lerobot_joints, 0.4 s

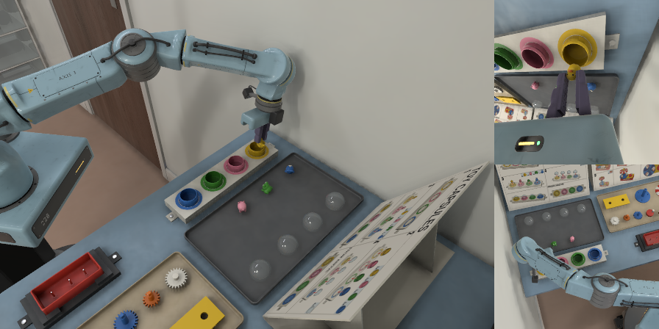R joints -42 76 -62 46 17 106 5, 678 253 80, -12 -17 -98, 57 80 -20, 13. Torso joints 512. Base. Camera 755 -503 742, -11 69 -71, 99 15 -1
{"j1.pos": -42.0, "j2.pos": 76.3, "j3.pos": -62.0, "j4.pos": 46.0, "j5.pos": 17.4, "j6.pos": 106.1, "j7.pos": 4.7, "grip.pos": 19, "t1.pos": 512.2, "forward.pos": 0.0, "left.pos": 0.0, "turn_left.pos": 0.0}

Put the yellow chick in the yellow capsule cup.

{"j1.pos": -43.6, "j2.pos": 76.2, "j3.pos": -61.9, "j4.pos": 49.1, "j5.pos": 18.7, "j6.pos": 103.9, "j7.pos": 5.0, "grip.pos": 14, "t1.pos": 512.2, "forward.pos": 0.0, "left.pos": 0.0, "turn_left.pos": 0.0}
